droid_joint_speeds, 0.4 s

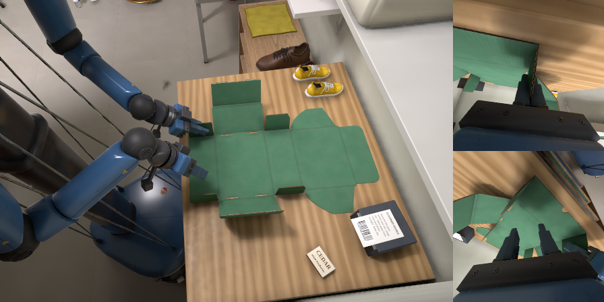R joints -35 -22 127 -12 -79 -20, 357 -75 119, 46 8 -88, -74 58 -33, 41. L joints -42 -29 109 -42 -50 63, 369 112 45, 74 3 -67, -4 100 0, 6. Torso joints 817. Base. Camera 460 -423 868, -2 48 -88, 100 -4 -4

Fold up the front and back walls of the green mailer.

[-0.26, -0.01, -0.07, -0.09, 0.19, -0.24, 0.60, 0.27, 0.11, 0.14, 0.61, -0.24, -0.68, 1.00, 0.000, 0.000, 0.000, 0.000]
